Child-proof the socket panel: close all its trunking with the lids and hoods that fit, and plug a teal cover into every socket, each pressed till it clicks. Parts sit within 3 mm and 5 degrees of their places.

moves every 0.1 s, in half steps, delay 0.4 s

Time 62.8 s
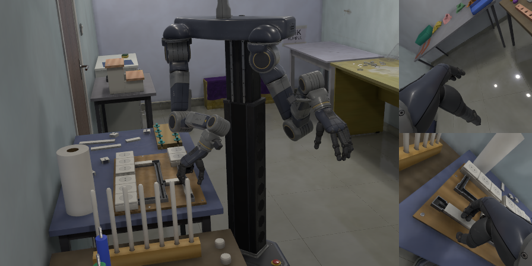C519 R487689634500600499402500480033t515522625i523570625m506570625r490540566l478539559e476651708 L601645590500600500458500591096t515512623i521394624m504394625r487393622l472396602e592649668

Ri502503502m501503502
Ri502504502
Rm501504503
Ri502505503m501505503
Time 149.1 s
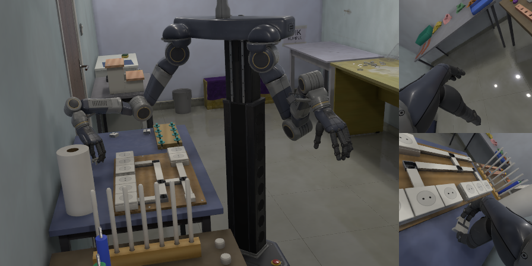C519 R392677679501600499574498433032t515523624i524570625m506570625r490541558l479541553e431642734 L601645590500600500458500591096t515512623i521394624m504394625r487393622l472396602e592649668

R585498460500466500500e500500491
R585498460500466500500e485490500
R584500463500466500500e479484497
R586500462499466498500e476482487
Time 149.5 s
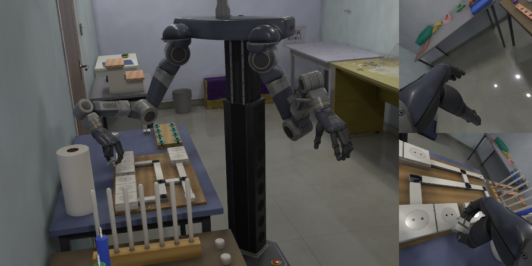C519 R411677670501600500590499455032t515523624i524570625m506570625r490541558l479541553e436645730 L601645590500600500458500591096t515512623i521394624m504394625r487393622l472396602e592649668

R585500460499466498500e479482474
R585500460500466500500e490486460
R585498460500466500500
R582506464500468500500
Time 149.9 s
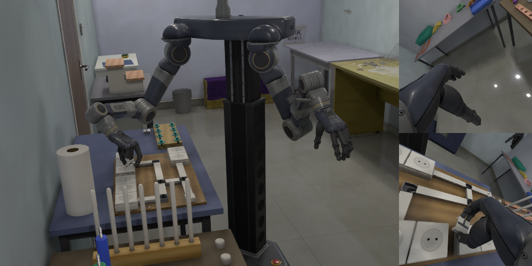C519 R430677661500600500598500481032t515523624i524570625m506570625r490541558l479541553e432642729 L601645590500600500458500591096t515512623i521394624m504394625r487393622l472396602e592649668

R573520468498470501500
R553528477497478499500
R525532488499490498500
R506526499
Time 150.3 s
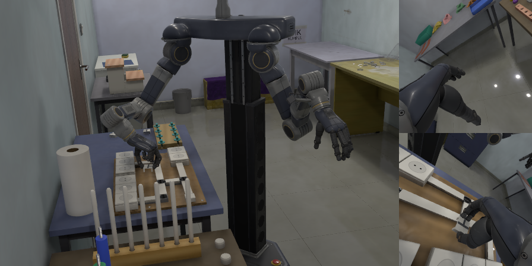C519 R448677652500600501600500506032t515523624i524570625m506570625r490541558l479541553e431640719 L601646590500600500458500591096t515512623i521394624m504394625r487393622l472396602e592649668

hold
R499500503498500501500
hold
hold
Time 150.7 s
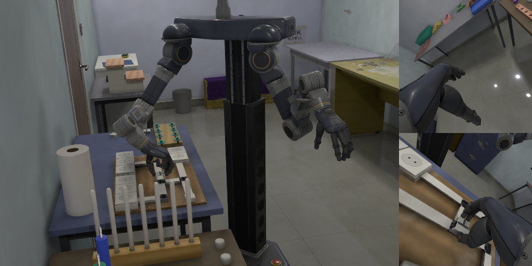C519 R456684648500600501599500517032t515523624i524570625m506570625r490541558l479541553e433640714 L601646590500600500458500591096t515512623i521394624m504394625r487393622l472396602e592649668

R499502503499498498500
R499506503499496498500
R499510503
R499514503
